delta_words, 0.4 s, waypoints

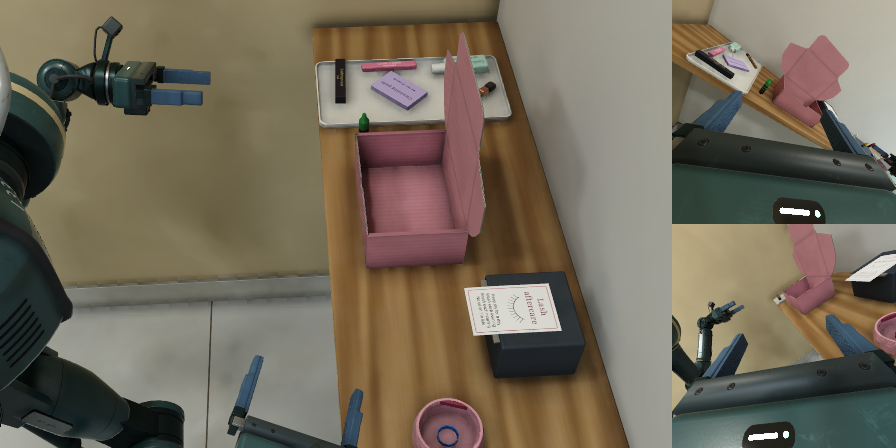R -34 869 516, 18 7 98, 94 28 -20, 110. L -211 870 1041, 100 7 1, 3 -43 -90, 110. Base. Camera 1007, 0 75 66, 100 0 0

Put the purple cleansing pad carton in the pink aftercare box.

R right 1 away 1 tipaway 0 L right 1 down 1 away 1 tipaway 0 B534550533
